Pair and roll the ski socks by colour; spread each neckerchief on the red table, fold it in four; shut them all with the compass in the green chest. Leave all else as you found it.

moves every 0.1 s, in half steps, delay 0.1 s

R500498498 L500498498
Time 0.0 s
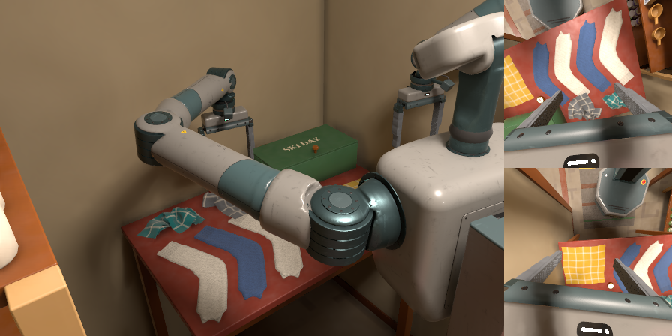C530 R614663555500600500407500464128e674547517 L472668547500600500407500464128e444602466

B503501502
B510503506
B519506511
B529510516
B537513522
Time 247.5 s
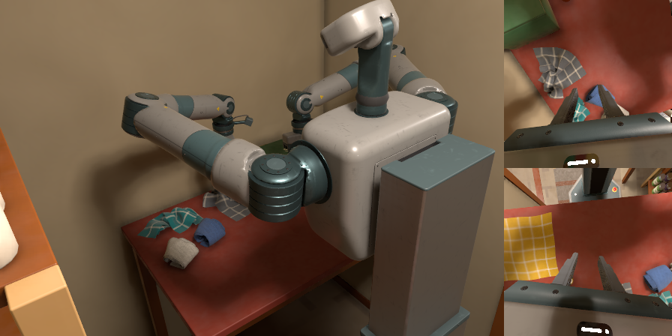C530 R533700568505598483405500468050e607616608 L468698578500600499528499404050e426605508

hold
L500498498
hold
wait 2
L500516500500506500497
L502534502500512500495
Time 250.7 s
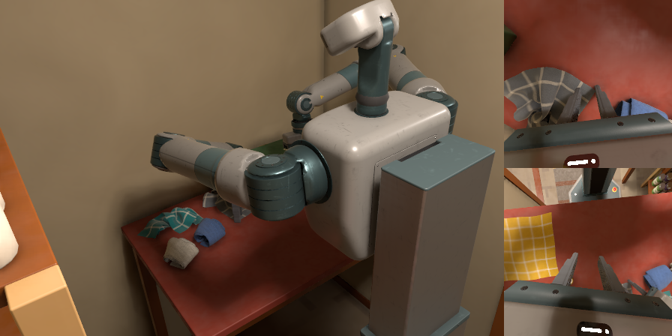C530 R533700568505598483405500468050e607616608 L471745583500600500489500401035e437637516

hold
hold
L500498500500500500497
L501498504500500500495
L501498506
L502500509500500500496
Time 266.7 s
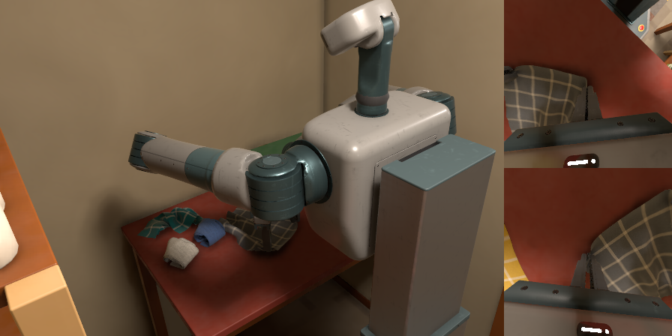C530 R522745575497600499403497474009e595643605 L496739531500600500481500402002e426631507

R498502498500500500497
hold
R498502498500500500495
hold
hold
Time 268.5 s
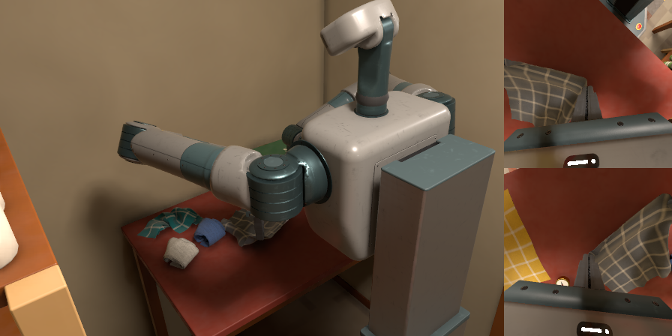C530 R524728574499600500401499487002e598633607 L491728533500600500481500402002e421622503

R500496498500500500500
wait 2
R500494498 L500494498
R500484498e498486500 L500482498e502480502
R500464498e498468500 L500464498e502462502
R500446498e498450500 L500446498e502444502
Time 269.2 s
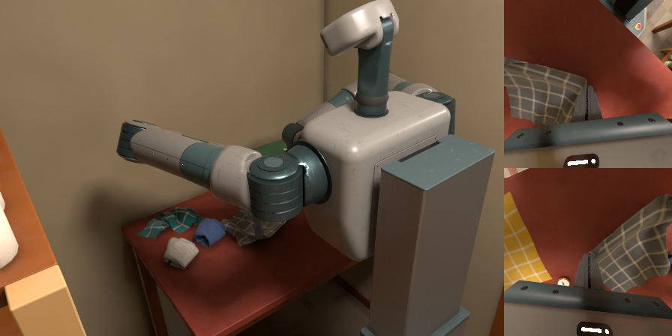C530 R524727574500600500401500488002e598632607 L490727533500600500481500402002e421621503

R500432498e498440500 L501434496e500436500
R500432498e498438500 L501432496e498436500
R500434498e498440500 L500434498e498440500
R500440498e498442500 L500440498e500442500
R500448498e496448499 L500448498e500448500
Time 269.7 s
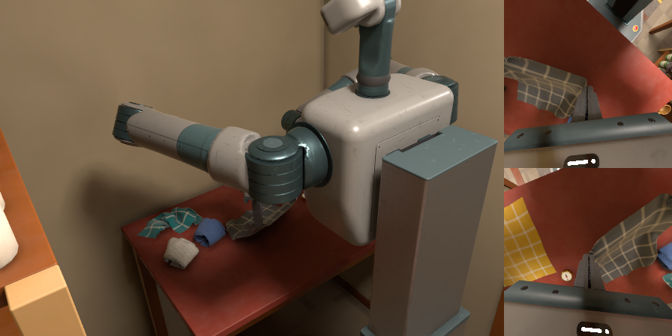C530 R524716574500600500401500488002e598621607 L490716533500600500481500402002e421608503

R500462498e496458499 L500462498e502460502
hold
hold
hold
hold
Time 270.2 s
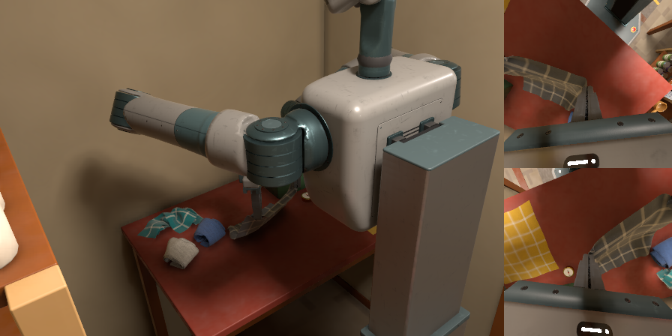C530 R524708574500600500401500488002e598613607 L490708533500600500481500402002e422601503

hold
hold
R494474499498506500500 L489474504
R487450501498512498500 L477450511498500500500
R481422504497518497500 L463422519497500497500
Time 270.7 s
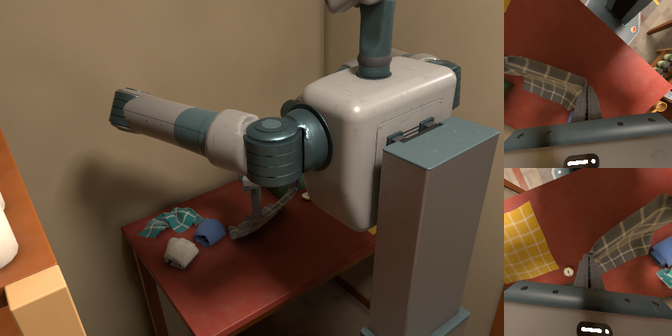C530 R524706574500600499401500489002e598613607 L490706533500600500481500402002e421600503

R477410501497520497500 L456410523
R473402502497522497500 L452402524497500497500
R471404502497522495500 L450404524495500497500e478430460
R471412502497522495500 L450412522e480438461
R467422499497518497500 L449424518495500497500e483450464
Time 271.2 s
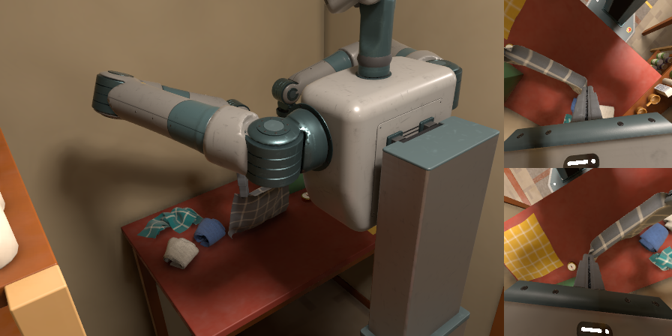C530 R519688575502600497400502504002e595603608 L480688538502600497481498402002e416587496

R462440496497514497500 L445440509
R453450490496512499500 L438450503496500499500
R444462484494510499500 L430460493496502501500
R433464477494508499500 L423466487494500501500
R426470472494508501500e427486486 L418470480493500503500
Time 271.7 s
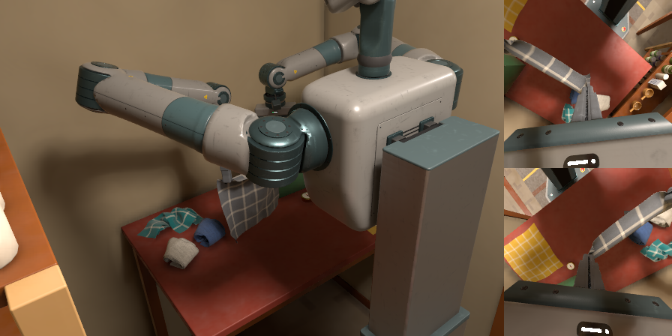C530 R510677574503600494401504514002e588597607 L468677540503600494481495402002e412579487

R423472467496506501500 L415472477493500503500
R425476467495506503500 L417476476493500503500e478488450
R429476468495506503500 L424478475493500503500
R438480472 L435480480
R450484477496504501500 L447484482495500503500
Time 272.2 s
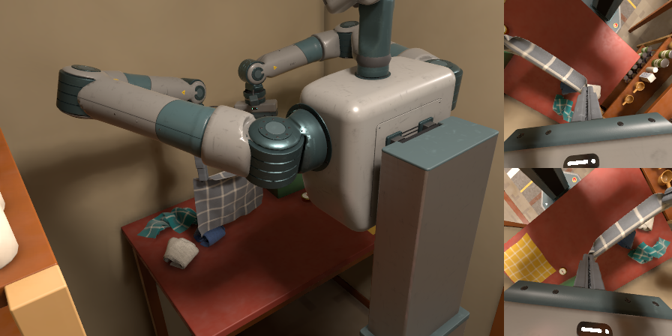C530 R494672568502599490402504518002e573594604 L451672536502599490481490402002e407576475

R468490485498502502500 L468488489
hold
L498496498
hold
hold
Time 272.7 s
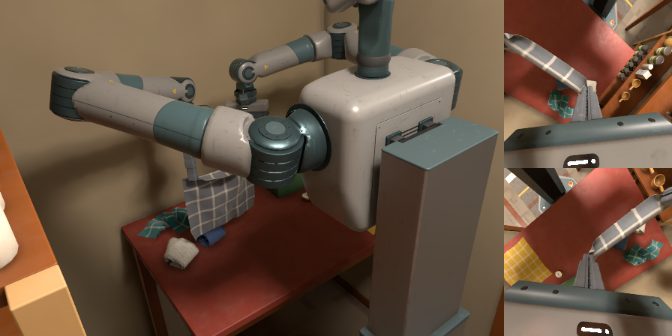C530 R488670566502599488402504519002e567594602 L445670534501599488481489402002e405576471

L502498498
hold
R504498499 L504498499
hold
hold
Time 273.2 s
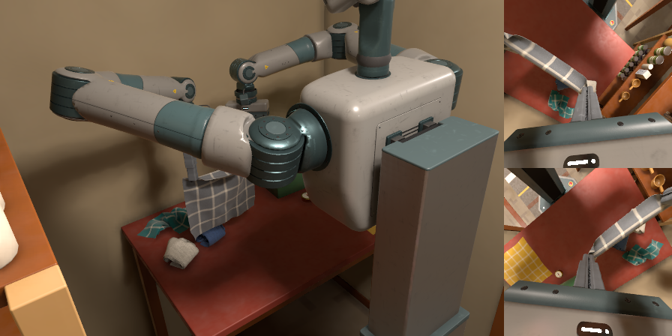C530 R488670566501599488402504519002e567594602 L445670534501599488481489402002e405576471

hold
hold
hold
hold
hold
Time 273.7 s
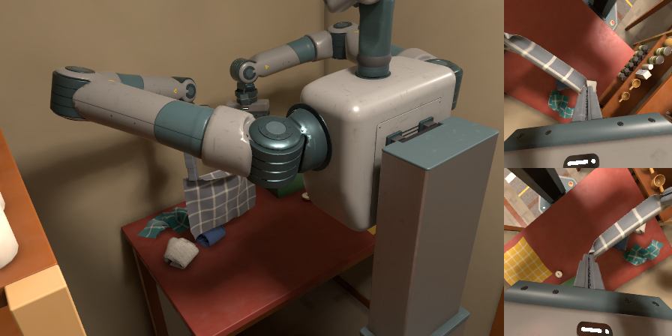C530 R489670566501599488402504519002e567594603 L445670534501599488481489402002e405576471

hold
hold
hold
hold
hold
R508516493498500500500 L506518493
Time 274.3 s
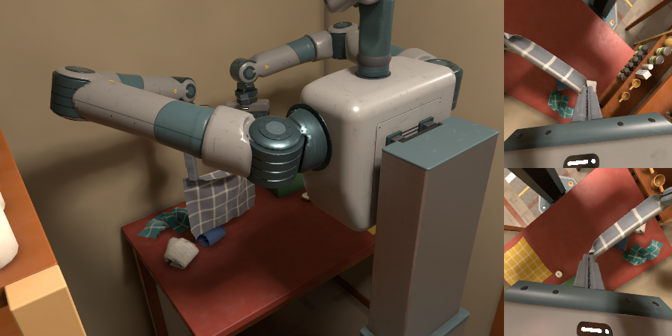C530 R489670566501599488402504519002e567594602 L445670534501599488481489402002e405576471

R513538486496500499500 L511538486498500500500
R521558480495500497500 L517558477497500497500
R524566474 L520564474495500497500
R525564469497500497500 L524564466495500497500e498532510
R529562461496500499500 L527560461e500530510
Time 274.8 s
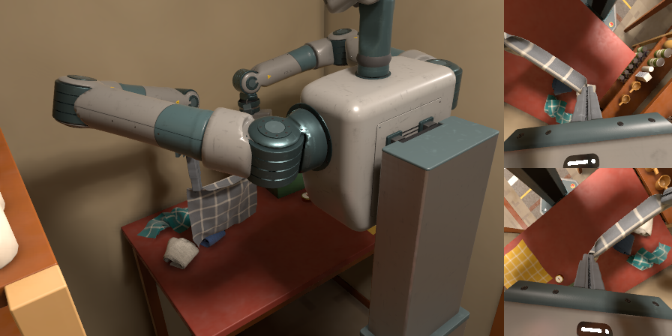C530 R491679563503599486402506519002e568599603 L447679531503599486481487403002e405580472

R530556455 L530558455496502499500
R535556452496500499500 L533556452
R535556450 L535556450
R535556450496500499500 L535556450498500500500
R534558448 L536556448496500499500
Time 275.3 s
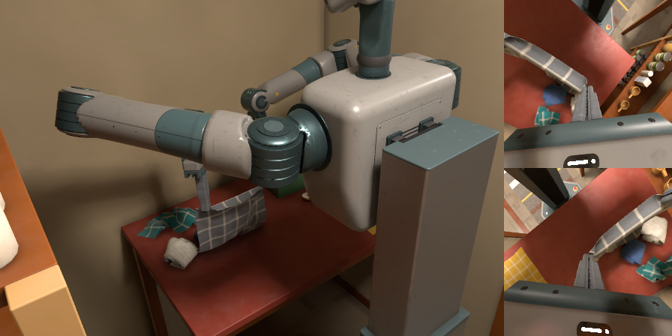C530 R497692554504599484402507518002e569607603 L453692522503599484480485403002e404587473

R536558448 L536558448
R536560446498500500500 L536558448
R538560447 L536560446498500500500e501544506
R539562445e501532496 L539562445e501544506
R539564443e500548490 L541564443
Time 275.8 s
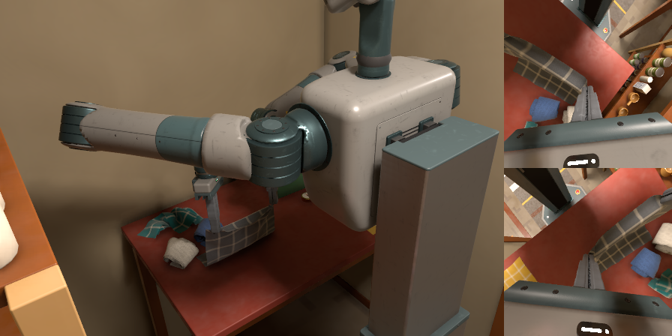C530 R504703544504598482402507518002e570617602 L459703512503598482480483403002e403595473

R539568441e499556487 L542568439502500500500e503566495
R542570438502502500500e499566484 L542570439e498586479
R542570438e498562481 L542572438504500501500e499592475
R542570439504500501500 L540570439
R539568443504500501500 L539566443504500501500
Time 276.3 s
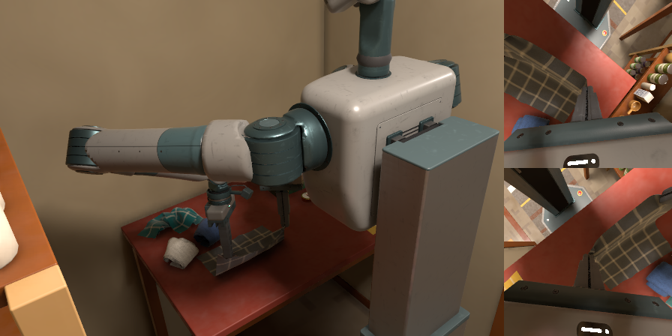C530 R512719531504598483402507519002e569627599 L468719499503598483480484403002e403609472

R538566447506500501500 L536564446506500501500
R535560450505500503500 L535560450506500501500e507582467
R533556452507500504500 L533556452508500502500e507584457
R530552455510500502500 L530552455510500502500
R527550459510500502500 L527550459512500503500
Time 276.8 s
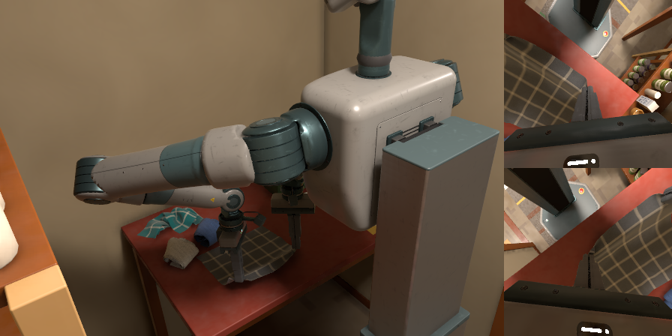C530 R519731522503599486402505519002e568640594 L475731490503599486480487403002e405626466

R524546464512500503500 L526546465512500503500
R521542470512500503500 L523542470512500503500
R517536477512500503500 L517536477512500503500
R514530483512500503500 L512530482512500503500e507542460
R511524488512500503500 L509524486512500503500e507538459
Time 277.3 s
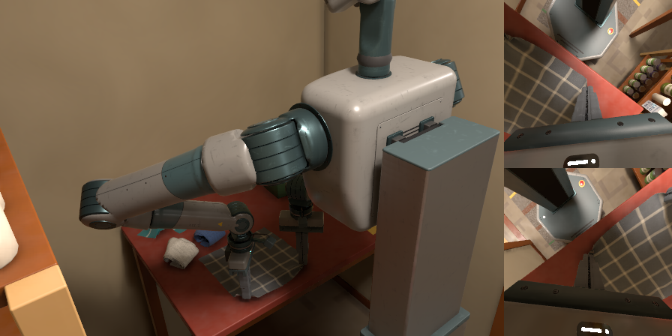C530 R524741514501600495402502519002e566650587 L479741482501600495480495402002e407638460

R508518490 L508518490510500502500e507536459
R506512493506500501500
L505506497
hold
L502500500
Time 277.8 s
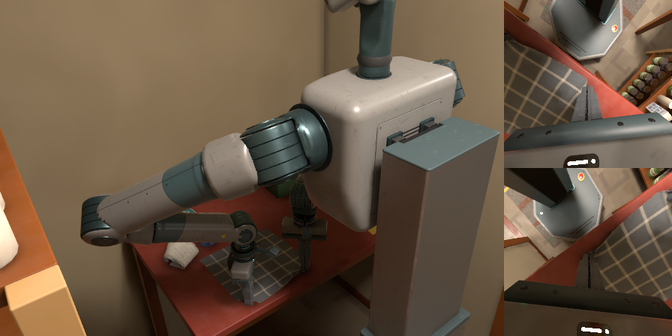C530 R525744513500600500402500519002e564654584 L480744481500600500480500402002e408644453

L502498500
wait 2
R509498498500500500510 L501498494500500500510
R513498497500500500526 L500498490500500500523
R521498496 L499498484
R524498495500500500514 L498498479500500500514
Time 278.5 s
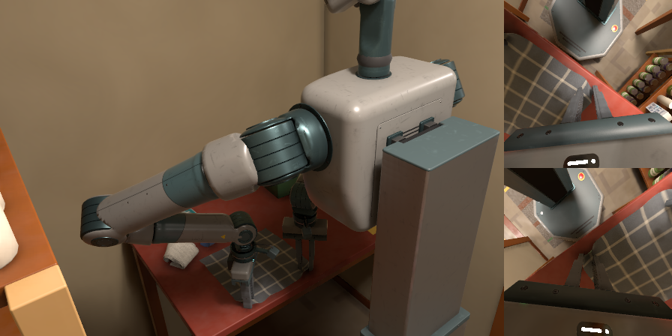C530 R525745513500600500402500519022e564654584 L480744480500600500480500402025e408644452

R526498495 L499498477
R524500495500500500506 L498498479500500500505
R519500496 L499498484
R515498497 L499496487
R510484500498500502500 L499484494496500501500
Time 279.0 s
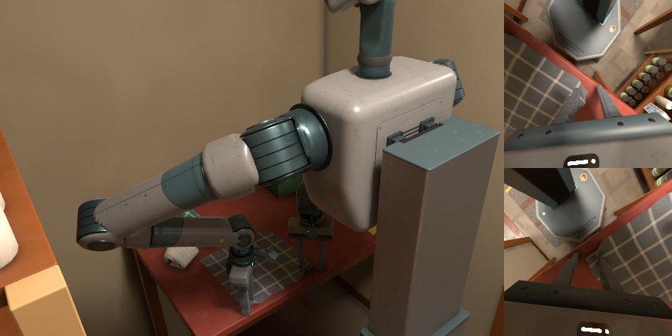C530 R530744512500600500402500519048e567655585 L480744476500600500480500402044e407644448

R503468503494500501500 L498468500489500502500
R499444506490502500500e506456530 L499444506482500500500
R496430509486500499500 L498428510477500501500
R496424509484500499500 L498424510475500501500
R498432508484500497500 L496432507477500501500
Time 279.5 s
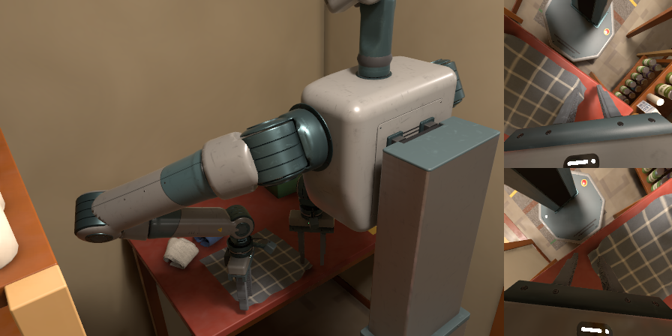C530 R530739512500600496402501519048e568650589 L479739476500600494481494402044e406639452

R499454504 L499452504484500501500
R500474500
hold
hold
hold
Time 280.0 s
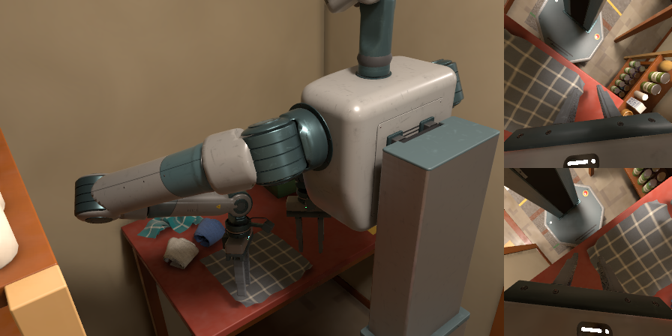C530 R529728514502599488402504519048e570643593 L478728477500598482481482404044e405633459

R502500500
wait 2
R502500500 L502500500
R502502500
hold
R502500500
hold
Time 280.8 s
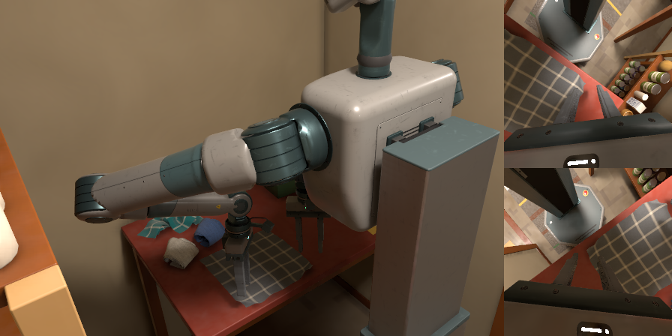C530 R529729514502599488402504519048e570643593 L478728478500598482481482404044e405633459

hold
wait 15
R502502498500508502500 L504502501502492502500e499498504
R501506496501518504500 L504506501503482503500
R501510496501528506500 L505512503507474506500
R499512494501532506497 L507514504509468506500
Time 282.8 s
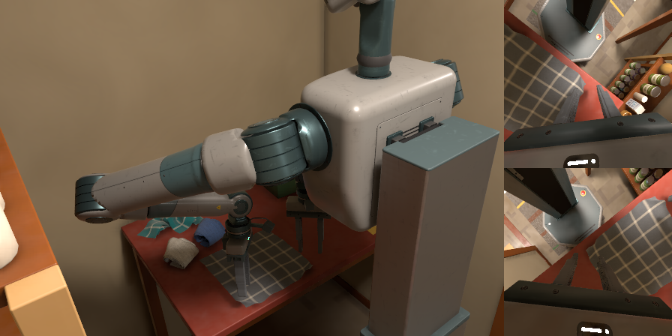C530 R529729514500599488403503523048e571644593 L478729478500598482484482403044e405634459

R500514492499536506500 L510514502511464506500
R497514493498540508500 L510514502513460505497
R499516494498544508500 L509516504513458505500
R499516494498544510497 L509516504513456505500
R498518491496544509500e544540485 L509518504513456505500
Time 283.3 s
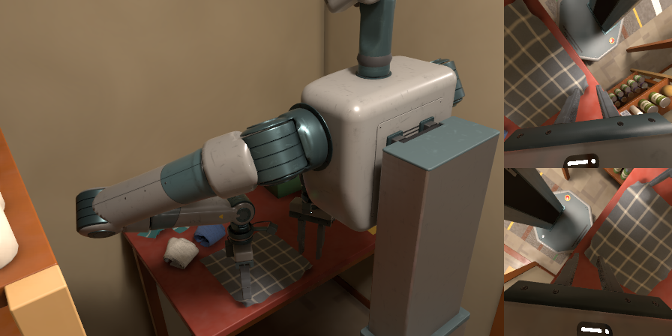C530 R528732513492599489413499550042e579652591 L480732479499600490513490401041e406639454

R497518493496542509500 L507518504513458505500
R497518493494540507500 L507520504514460503500
R499518494494538507500 L507518504512462503500e508524473
R499518496496534507500 L508520502510468502500
R499518494497528505500 L508518502508472502500
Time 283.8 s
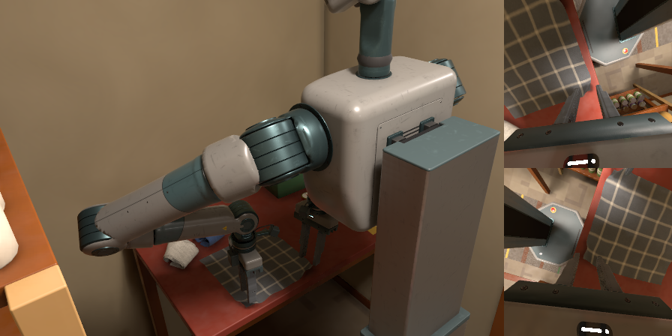C530 R528736511484598489432497573042e588660587 L481737480499600498542499409041e408646447

R501518496497520503500 L506518501506480499500
R500518498497514503500 L504518501506486499500
R500520498 L502520500504492501500
R500520498 L502522498502496500500
R500522498 L502520500
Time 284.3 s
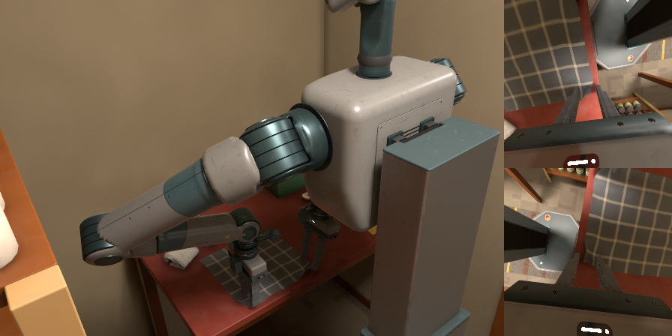C530 R527740511480597489441497581042e593666584 L482740480498600502552503415041e410650443

R502520498 L502520500
R500518498 L502518498
R502516498 L502516498
L502510498
hold
